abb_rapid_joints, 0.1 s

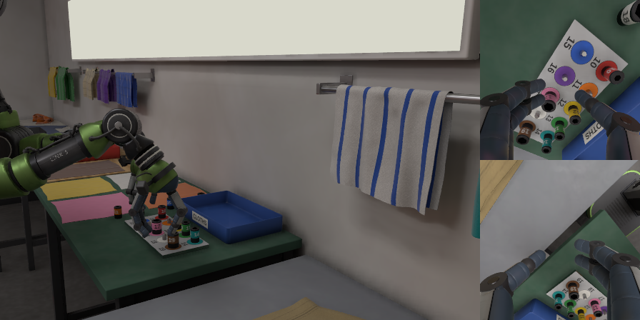R joints 22 -14 129 -12 -77 -164, 388 -372 133, 0 0 -100, -77 64 0, 38, tips 0 -28 145, 12 27 146, -12 27 146. L joints -42 12 94 -37 -90 -114, 480 -49 93, 0 0 -100, 88 48 0, 39, tips 0 29 145, 12 -27 147, -12 -27 147. Torso joints 717. Base. Camera 41 -1241 487, 53 82 -21, 84 -54 0
T_ROB_R: MoveAbsJ [22.4,-13.9,129.0,-11.7,-76.7,-163.7], vmax, fine, tool0;
T_ROB_R: g_MoveTo 37.9;
T_ROB_R: Set_thumb [0.0,-28.0,144.9];
T_ROB_R: Set_index [11.5,27.3,146.5];
T_ROB_R: Set_middle [-11.5,26.9,146.1];
T_ROB_L: MoveAbsJ [-42.0,11.6,94.3,-37.4,-90.2,-114.4], vmax, fine, tool0;
T_ROB_L: g_MoveTo 38.9;
T_ROB_L: Set_thumb [0.0,28.7,145.5];
T_ROB_L: Set_index [11.5,-27.5,146.5];
T_ROB_L: Set_middle [-11.5,-27.2,147.0];
Set_torso [716.7];
Set_base [0.0,0.0,0.0];

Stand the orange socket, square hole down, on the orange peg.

T_ROB_R: MoveAbsJ [22.4,-13.8,129.0,-11.7,-76.7,-163.7], vmax, fine, tool0;
T_ROB_R: g_MoveTo 38.4;
T_ROB_R: Set_thumb [0.0,-27.7,144.8];
T_ROB_R: Set_index [11.5,27.9,146.4];
T_ROB_R: Set_middle [-11.5,27.4,146.0];
T_ROB_L: MoveAbsJ [-37.7,6.0,101.5,-36.5,-90.1,-118.2], vmax, fine, tool0;
T_ROB_L: g_MoveTo 39.1;
T_ROB_L: Set_thumb [0.0,28.9,145.4];
T_ROB_L: Set_index [11.5,-27.3,146.2];
T_ROB_L: Set_middle [-11.5,-26.5,146.9];
Set_base [0.1,0.0,0.0];
